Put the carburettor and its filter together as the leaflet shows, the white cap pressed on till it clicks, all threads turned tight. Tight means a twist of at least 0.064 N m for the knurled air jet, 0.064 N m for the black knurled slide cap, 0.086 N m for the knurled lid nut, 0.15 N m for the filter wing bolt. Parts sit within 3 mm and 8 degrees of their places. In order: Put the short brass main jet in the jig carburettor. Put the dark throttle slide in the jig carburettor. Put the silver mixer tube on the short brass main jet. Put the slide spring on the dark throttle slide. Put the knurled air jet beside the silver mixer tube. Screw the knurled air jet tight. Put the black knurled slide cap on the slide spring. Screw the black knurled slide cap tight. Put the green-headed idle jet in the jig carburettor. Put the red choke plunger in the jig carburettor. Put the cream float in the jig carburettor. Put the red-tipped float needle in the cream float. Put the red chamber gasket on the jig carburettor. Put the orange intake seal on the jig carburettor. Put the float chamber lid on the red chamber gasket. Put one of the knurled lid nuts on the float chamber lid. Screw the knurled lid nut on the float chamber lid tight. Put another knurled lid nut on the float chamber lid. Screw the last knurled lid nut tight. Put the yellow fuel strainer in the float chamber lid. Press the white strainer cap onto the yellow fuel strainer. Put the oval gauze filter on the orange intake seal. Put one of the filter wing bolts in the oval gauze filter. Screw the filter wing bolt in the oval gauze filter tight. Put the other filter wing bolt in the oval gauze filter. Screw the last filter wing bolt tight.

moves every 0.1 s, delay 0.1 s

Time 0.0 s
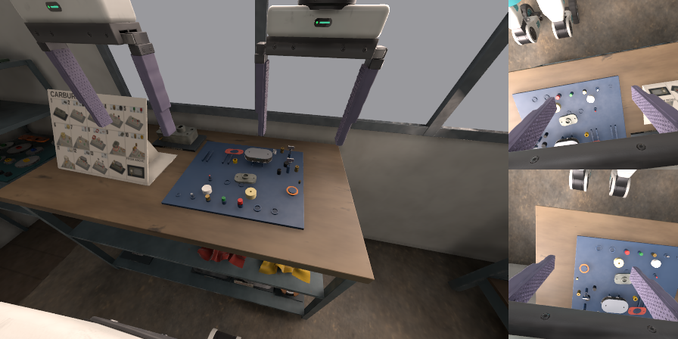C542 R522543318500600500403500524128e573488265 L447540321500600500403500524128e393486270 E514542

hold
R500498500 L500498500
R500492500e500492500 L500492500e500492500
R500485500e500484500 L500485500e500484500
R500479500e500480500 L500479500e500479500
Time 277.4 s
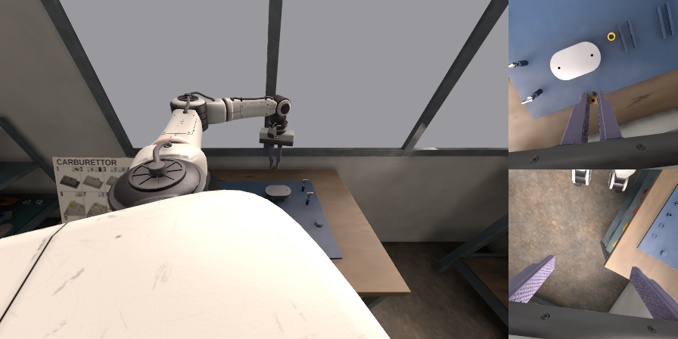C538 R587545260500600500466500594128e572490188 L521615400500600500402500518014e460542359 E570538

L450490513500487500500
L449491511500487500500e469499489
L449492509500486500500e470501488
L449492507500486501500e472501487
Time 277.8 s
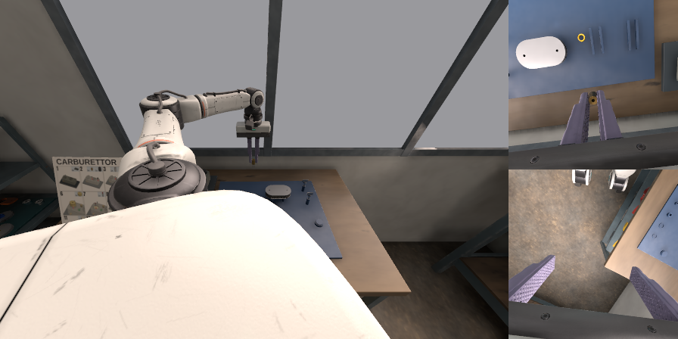C538 R587545260500600500466500594128e572490188 L498610405501600500400501497014e445540354 E570538

L448493505500487501500e472500485
L448495504500487500500e473500484
L447496502500486500500e475500483
L447496499500486501500e476500482
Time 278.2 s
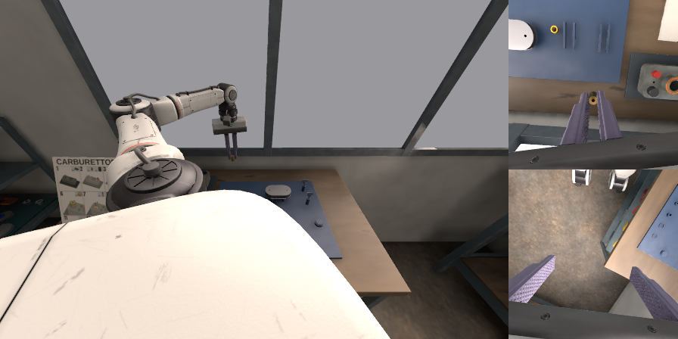C538 R587545260500600500466500594128e572490188 L475608407501600500403501476014e432540347 E570538

L448496497500487501500
L449498496500487500500
L448500494500487500500
L448501492500487501500
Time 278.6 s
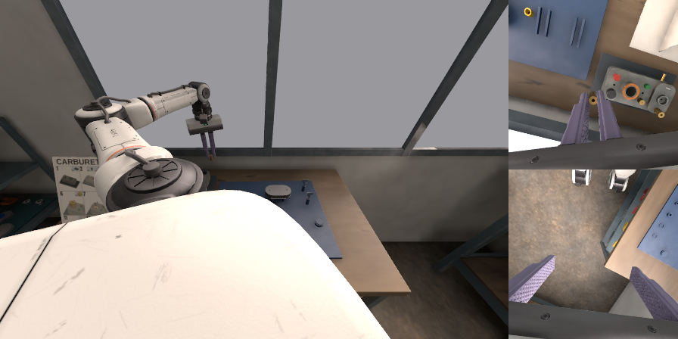C538 R587545260500600500466500594128e572490188 L451606406501600500410501456014e421540339 E570538

L448503490500487501500e481503480
L449505489500487500500
L450509487500487500500
L452512486500486501500
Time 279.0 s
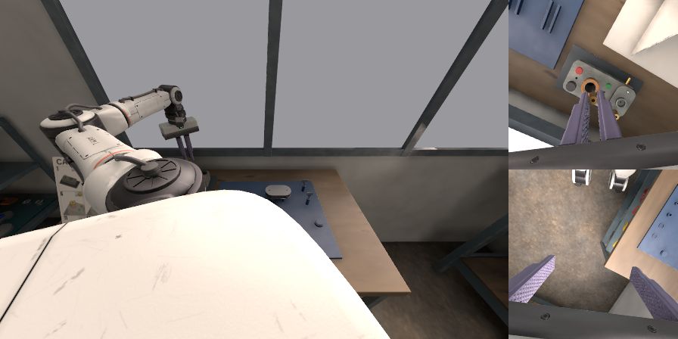C538 R587545260500600500466500594128e572490188 L428608402500600500421501439014e413541329 E570538

L460518487500487501500
L469523490500490500500
L482521494500494500500
L494515498
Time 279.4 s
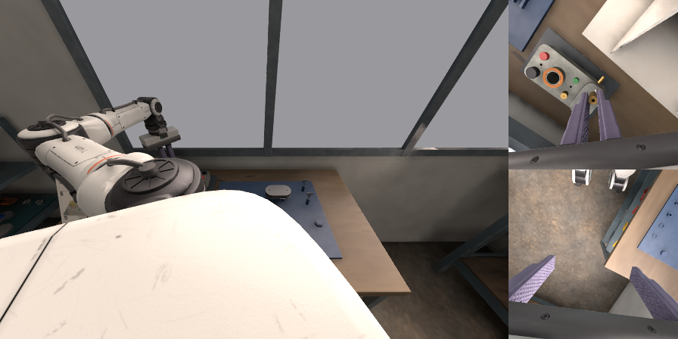C538 R587545260500600500466500594128e572490188 L412617397500600500433500426014e408543322 E570538

L499508500
hold
hold
hold
L500502500
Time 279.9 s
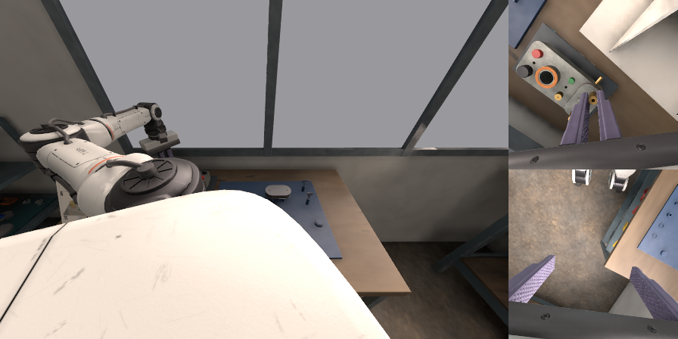C538 R587545260500600500466500594128e572490188 L411620396500600500433500426014e408545322 E570538

L500505500
L500506500
L500505500
L501506500
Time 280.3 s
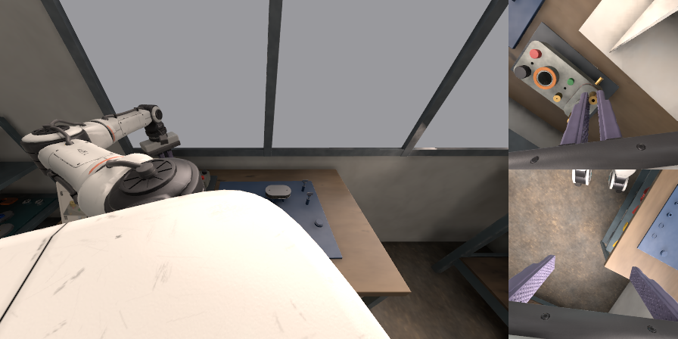C538 R587545260500600500466500594128e572490188 L411622396500600500433500426014e408546322 E570538

L501507500
L500506500
L500505500
hold
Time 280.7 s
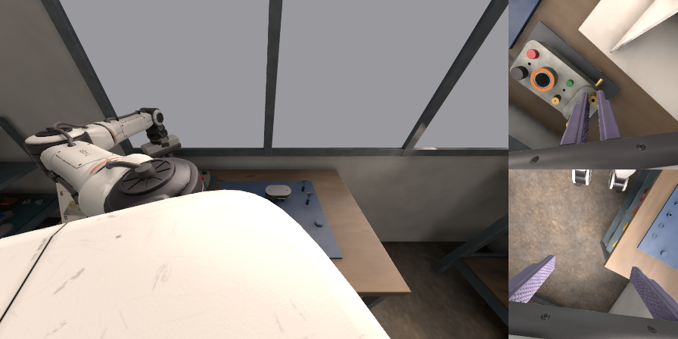C538 R587545260500600500466500594128e572490188 L411625396500600500433500426014e408547322 E570538

hold
hold
L500502500500522500500
L500502500499546500500
L500502500499554500500
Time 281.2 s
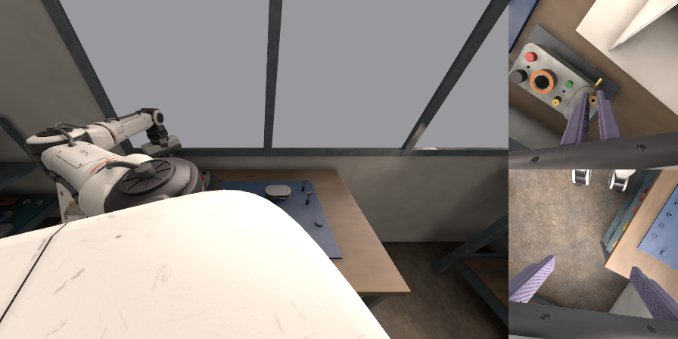C538 R587545260500600500466500594128e572490188 L411625397500600500424500435014e408547322 E570538

L500502500500554500500
L500502500500554500500
L500501500500555500500
L500501500500555500500
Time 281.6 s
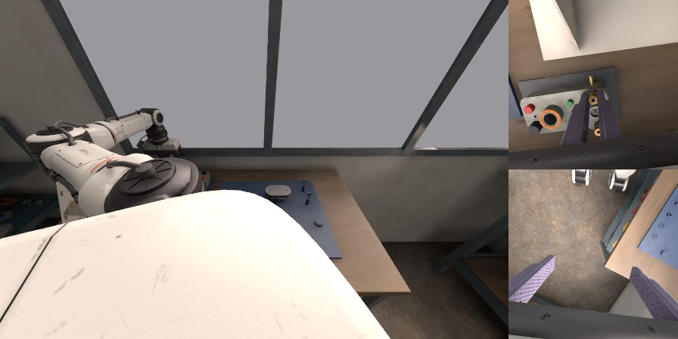C538 R587545260500600500466500594128e572490188 L411625397500600500401500512014e408546322 E570538

L500501500500554500500
L500501500500554500500
L500501500500555500500
L500501500500555500500
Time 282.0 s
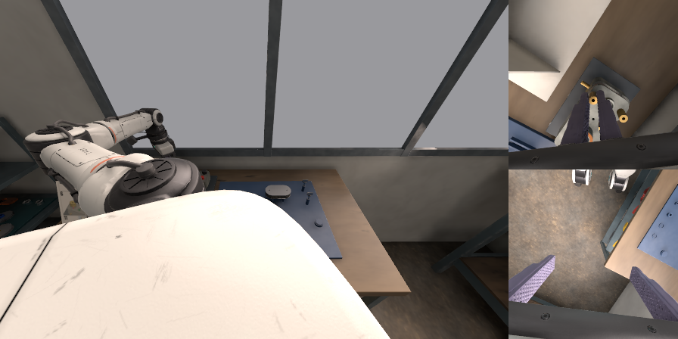C538 R587545260500600500466500594128e572490188 L411625397500600500442500581014e408546322 E570538

L500501500500554500500
L500501500500554500500
L500501500500554500500e500504499
L500500500500554500500
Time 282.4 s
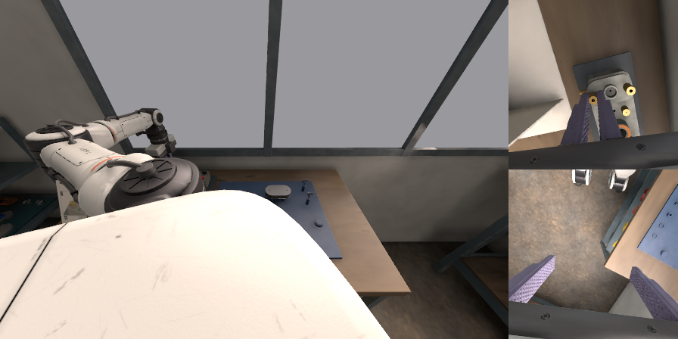C538 R587545260500600500466500594128e572490188 L411625397500600500521500598014e409546322 E570538

L500500500500554500500
L500500500500554500500
L500500500500550500510
L500500500500531500507
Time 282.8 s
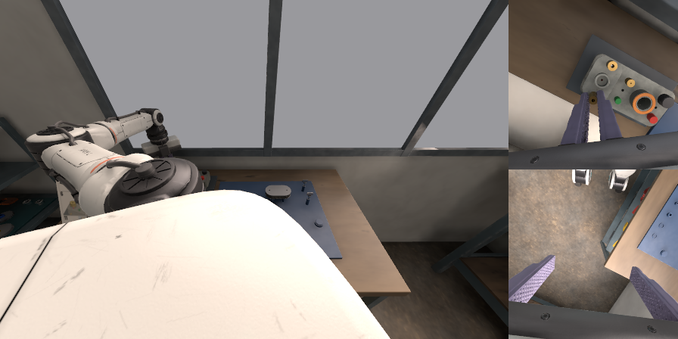C538 R587545260500600500466500594128e572490188 L411625397500600500586500550014e409546322 E570538

hold
L500500500500501500500
L500500500500496500500
L500500500500478500500
